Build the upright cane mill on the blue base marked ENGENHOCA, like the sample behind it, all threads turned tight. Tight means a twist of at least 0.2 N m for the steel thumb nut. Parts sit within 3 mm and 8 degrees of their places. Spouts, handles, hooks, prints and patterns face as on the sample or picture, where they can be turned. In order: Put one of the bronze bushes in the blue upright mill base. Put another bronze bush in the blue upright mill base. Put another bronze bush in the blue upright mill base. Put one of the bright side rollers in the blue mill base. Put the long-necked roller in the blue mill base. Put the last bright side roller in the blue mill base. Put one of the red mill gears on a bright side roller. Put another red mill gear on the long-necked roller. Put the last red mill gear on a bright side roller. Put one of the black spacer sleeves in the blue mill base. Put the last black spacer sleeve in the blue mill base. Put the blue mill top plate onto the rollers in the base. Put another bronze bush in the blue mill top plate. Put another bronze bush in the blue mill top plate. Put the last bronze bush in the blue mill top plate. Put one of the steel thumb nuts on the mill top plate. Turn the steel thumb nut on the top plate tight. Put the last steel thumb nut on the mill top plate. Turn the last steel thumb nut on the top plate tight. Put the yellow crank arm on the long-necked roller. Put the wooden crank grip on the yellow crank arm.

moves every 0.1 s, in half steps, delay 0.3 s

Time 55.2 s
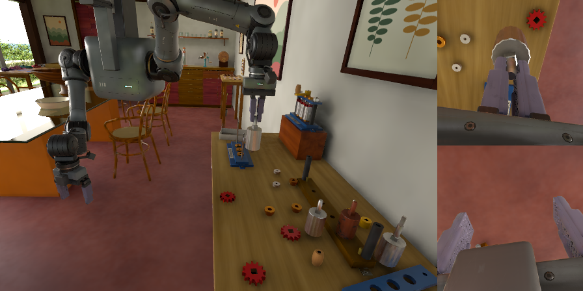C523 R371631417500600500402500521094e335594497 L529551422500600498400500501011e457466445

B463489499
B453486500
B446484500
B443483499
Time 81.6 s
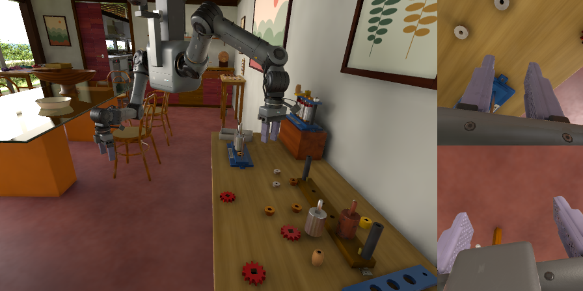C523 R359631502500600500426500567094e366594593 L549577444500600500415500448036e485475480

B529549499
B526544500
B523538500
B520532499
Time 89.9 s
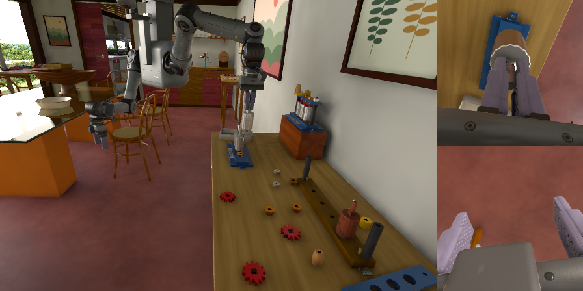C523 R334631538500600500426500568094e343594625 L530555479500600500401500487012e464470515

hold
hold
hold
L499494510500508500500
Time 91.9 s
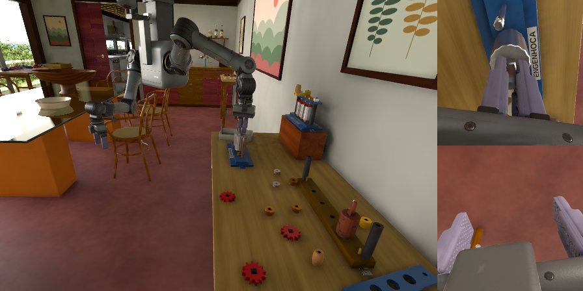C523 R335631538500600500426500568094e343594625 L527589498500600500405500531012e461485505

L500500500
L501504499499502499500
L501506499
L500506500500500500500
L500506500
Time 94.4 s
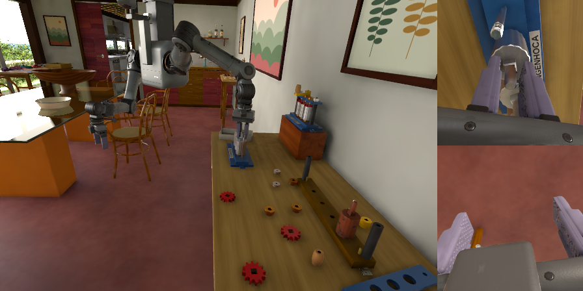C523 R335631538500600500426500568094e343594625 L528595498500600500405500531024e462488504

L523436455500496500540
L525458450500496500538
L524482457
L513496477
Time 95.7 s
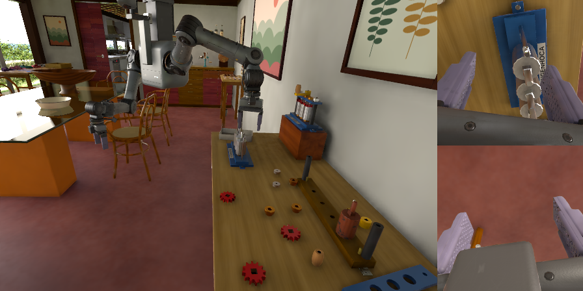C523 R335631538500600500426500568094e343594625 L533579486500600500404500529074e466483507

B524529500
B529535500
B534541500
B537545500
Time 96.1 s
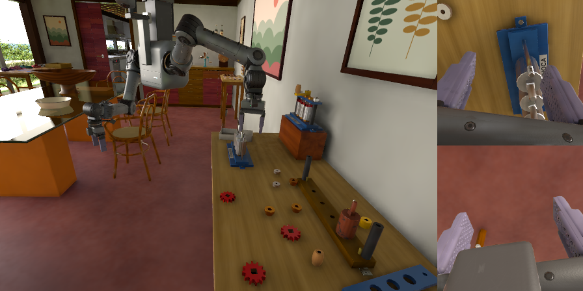C523 R336631528500600500426500568094e345594617 L535579477500600500404500529074e467483499

B540548500
B542550500
B542551500
B542551500
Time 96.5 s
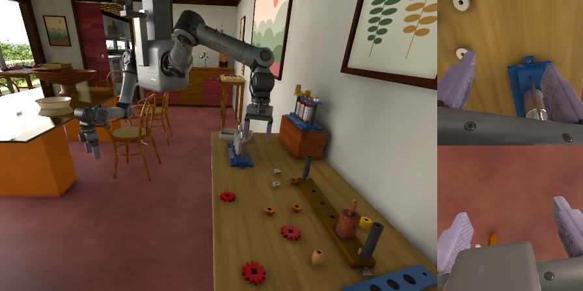C523 R340631504500600500426500568094e348594595 L538579453500600500404500529074e470483477

B541550500
B538547500
B535543500
B532539500
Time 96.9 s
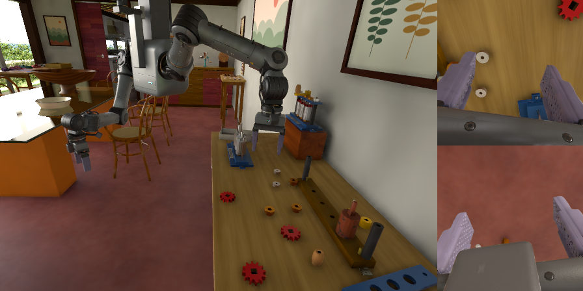C523 R344631474500600500426500568094e352594565 L542579423500600500404500529074e474483448

B528533499
B522527499
B516520500
B511513501
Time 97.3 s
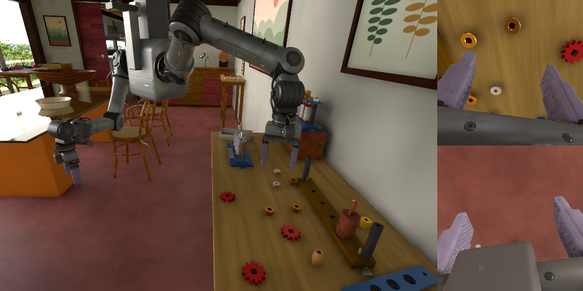C523 R347631450500600500426500568094e355594540 L546579399500600500404500529074e478483422

hold
hold
hold
hold
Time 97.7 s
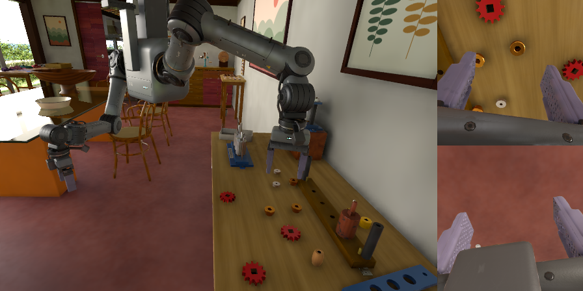C523 R349631439500600500426500568094e357594528 L547579389500600500404500529074e479483410

hold
hold
hold
hold
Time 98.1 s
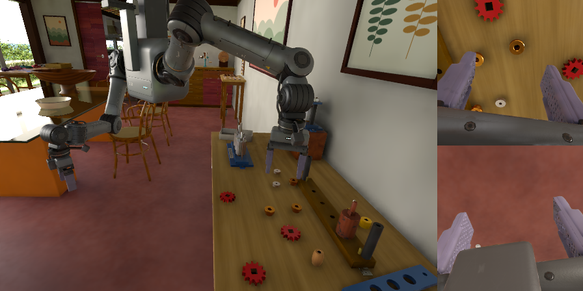C523 R348631441500600500426500568094e357594528 L547579390500600500404500529074e479483410

L507516490
L513534480500498500500
L520556475
L520572472500498500500
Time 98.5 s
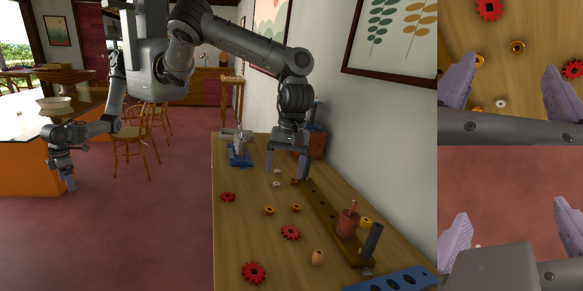C523 R348631440500600500426500568094e357594528 L547580389500600500404500529074e479483410

L522582471500496500500
L522584471
L520582475
L518576478499498499500
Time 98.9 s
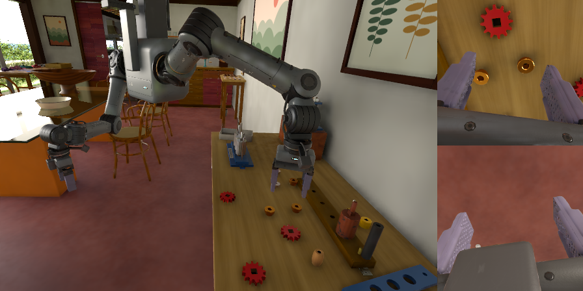C523 R349631440500600500426500568094e357594528 L551593383500600500404500527074e486490409

L512562484
L505544491
L501522496
hold
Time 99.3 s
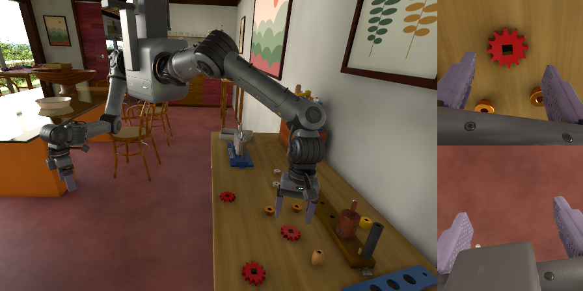C523 R349631440500600500426500568094e357594528 L555611378500600500403500526074e496502410

hold
hold
L501518501
L501538501500498500500
L500540503
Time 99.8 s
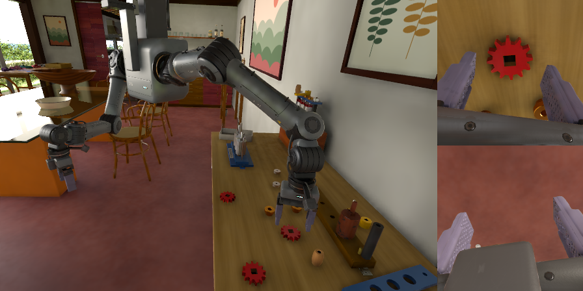C523 R348631440500600500426500568094e357594528 L556615377500600500403500526074e498506410

L499532501
L499518499
hold
hold
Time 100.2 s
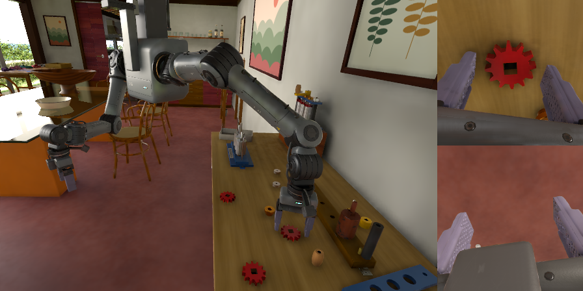C523 R348631440500600500426500568094e357594528 L556621378500600500403500525074e500510411

hold
L500500500500500500469
hold
hold
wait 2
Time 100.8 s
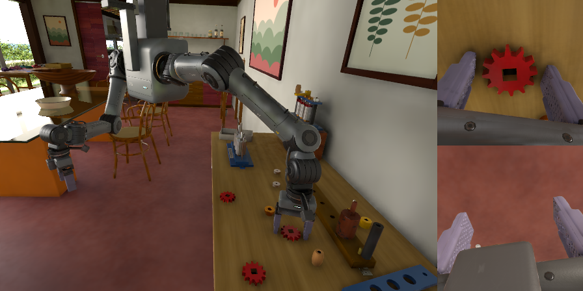C523 R348631440500600500426500568094e357594528 L556624377500600500403500525074e501511411

hold
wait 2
L500478503
L497452506
L492430514500504500500
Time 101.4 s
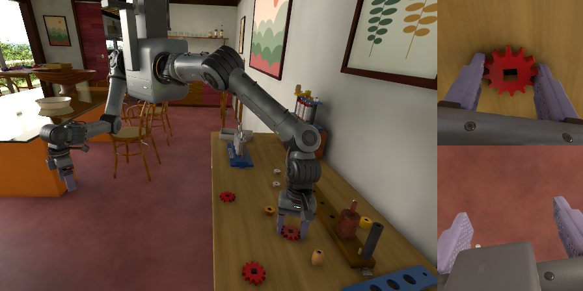C523 R348631440500600500426500568094e357594528 L556624377500600500403500525055e501511411

L488416524501506501500
L486412533501506501500
L484412537501506501500e458440499
L483412539500506500500
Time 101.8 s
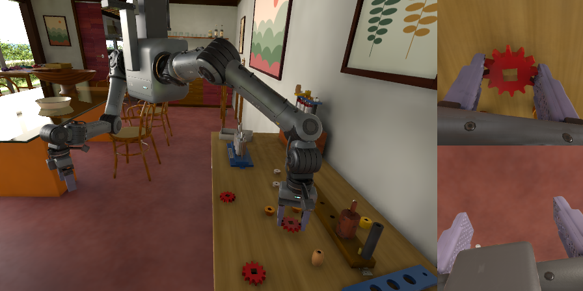C523 R349631440500600500426500568094e357594528 L555614379501600500403501526055e496505409

L483412539500506500500
L483414539501506501500
L484420537501506501500
L487440532501506501500
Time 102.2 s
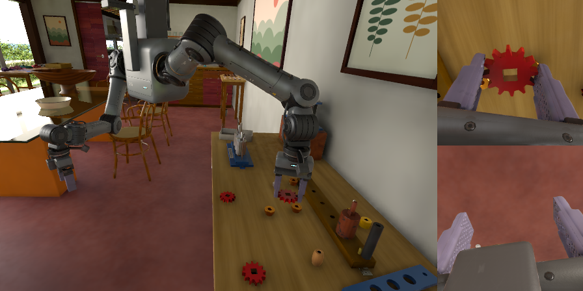C523 R348631440500600500426500568094e357594528 L552595387500600499405501530055e486492408

L488462524
L492482514501502499500
L497494506
hold
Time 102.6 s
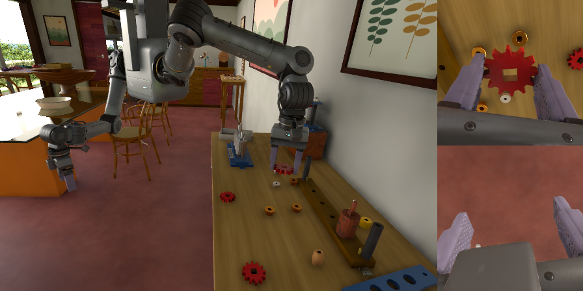C523 R348631440500600500426500568094e357594528 L548578395500600499406500534055e479483409

hold
hold
hold
B499497501
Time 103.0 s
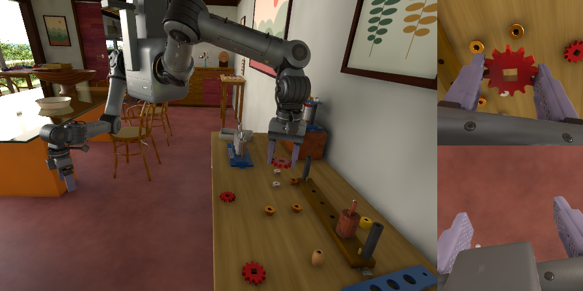C523 R348631440500600500426500568094e357594528 L547575397501600500406501535055e477482409

B495491505
B490481510
B485471515
B481462520
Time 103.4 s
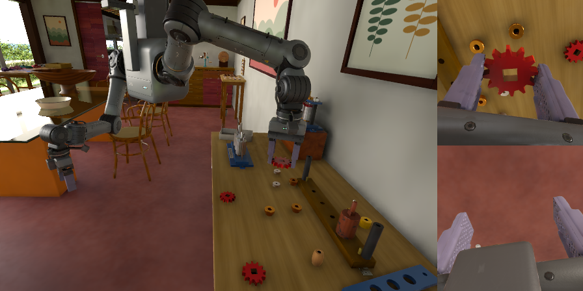C523 R348631440500600500426500567094e357594528 L547575398501600500406501535055e476482410

B478455524
B475449527
B473445529
B472443530
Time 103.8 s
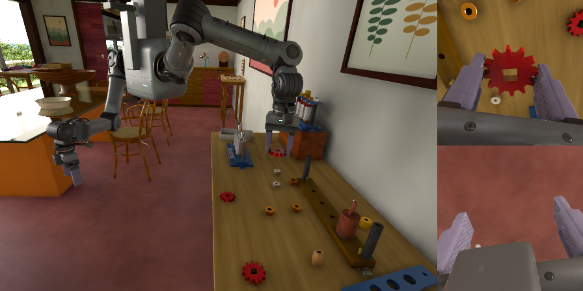C523 R348631452500600500423500563094e352594538 L548575420501600500405501530055e477482425

B472442530
B473444529
L500498497 B474447528
B476451526
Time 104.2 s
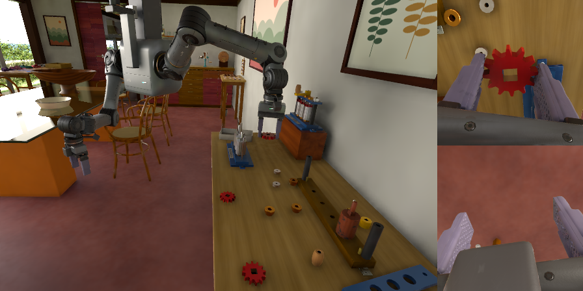C523 R345631472500600500417500556094e342594557 L547576458501600500402501521055e476482455

B479458523
B483465519
B487474514
B492484509
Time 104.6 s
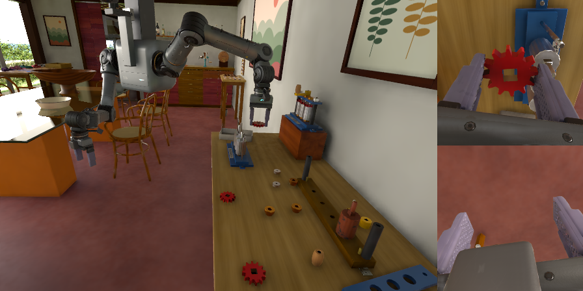C523 R340631490500600500413500549094e330594575 L543576493501600500401501513055e473482486

B497493503
hold
hold
hold
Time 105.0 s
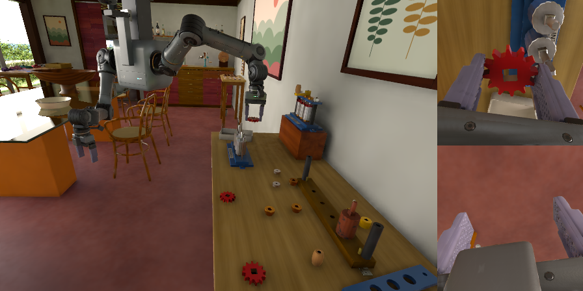C523 R337631498500600500411500545094e323594583 L540576508501600500400501509055e470482501

hold
hold
hold
hold
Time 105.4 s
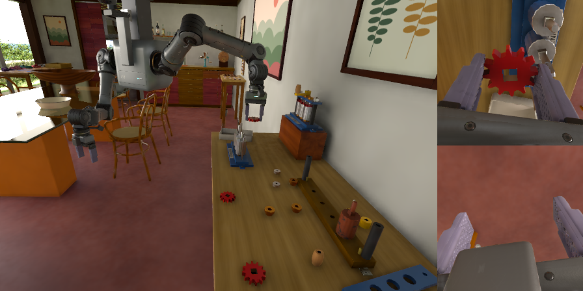C523 R338631497500600500411500546094e323594583 L541575507501600500400501509055e469482501

L485498516500504500500
L467496535500508503500
L451496553500510503500
L444500563500512500500
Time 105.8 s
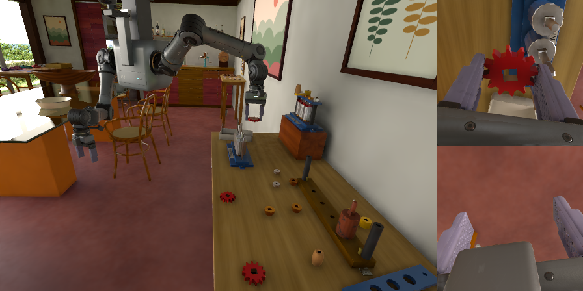C523 R338631497500600500411500546094e323594583 L540575508501600500400501510055e469482501

L452522554500512500500
L464544538501508501500
L482548519
L495538506
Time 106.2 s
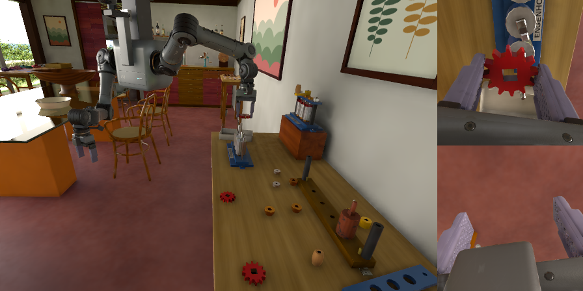C523 R338631497500600500411500546094e323594583 L530576520500600499402501518055e463482498

L499520501500500500500
hold
hold
hold
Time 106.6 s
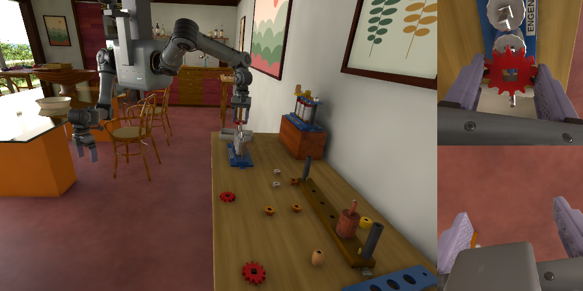C523 R338631497500600500411500546094e323594583 L526585523500600500402500520055e463487496

hold
L501498499
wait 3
L501502499
L503506500
L501508501
L500510500499502499500
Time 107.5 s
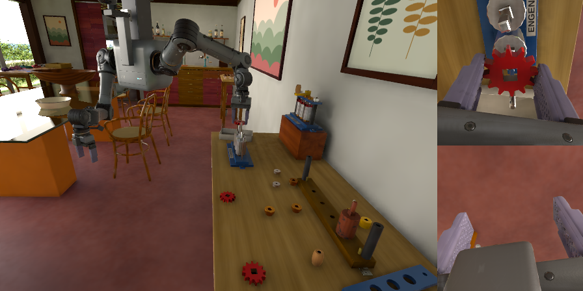C523 R338631497500600500411500546094e323594583 L526585523500600500402500521055e464487496

L500510500
L500510500500500500500
L500508500
L500508500
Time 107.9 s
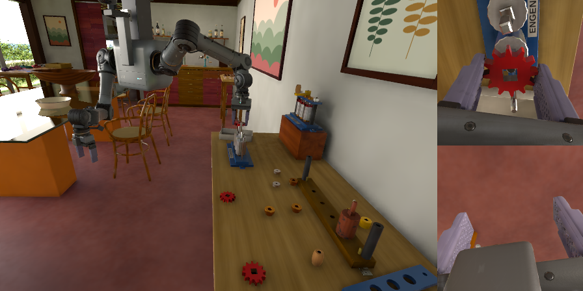C523 R338631497500600500411500546094e323594583 L526587523500600500402500521055e464488496

L500510500
L500510500
L500510500
L500508500
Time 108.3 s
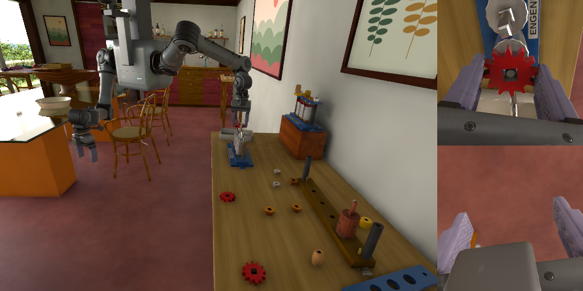C523 R338631497500600500411500546094e323594583 L526589523500600500402500521055e465489496

L500508500
L500510500
L501510499
L501508499
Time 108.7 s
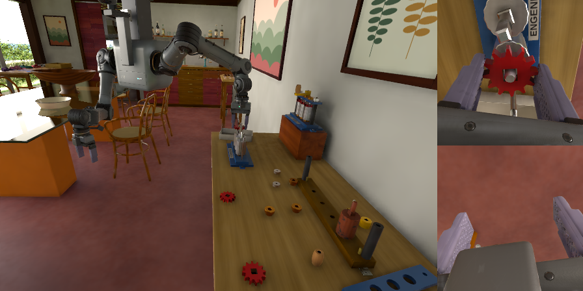C523 R338631497500600500411500546094e323594583 L526592523500600500402500521055e466490496

L501508501
L500510500
L500510500
L500510500
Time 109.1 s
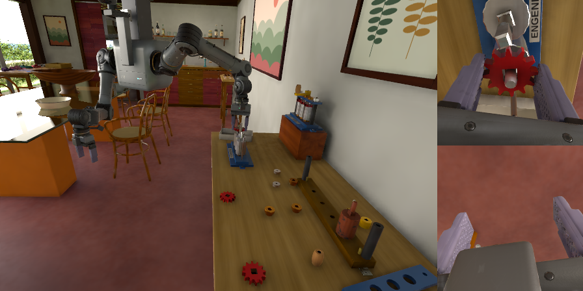C523 R338631497500600500411500546094e323594583 L526594523500600500402500521055e466491495

L500510500
L500508500
L500506500
hold
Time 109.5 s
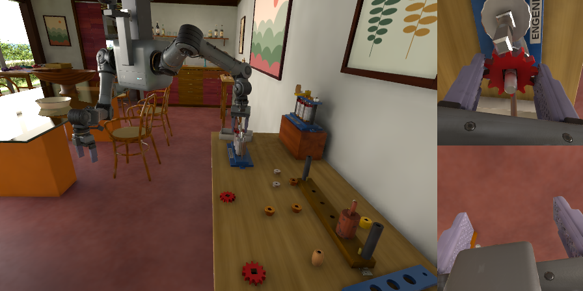C523 R338631497500600500411500546094e323594583 L526596523500600500402500521055e467492495

hold
L500502500500500500510
L500502500500500500509
hold
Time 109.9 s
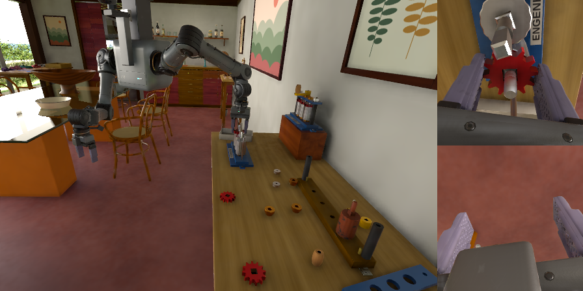C523 R338631497500600500411500546094e323594583 L526598523500600500402500521055e467492495

hold
hold
hold
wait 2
L503472497500498500510
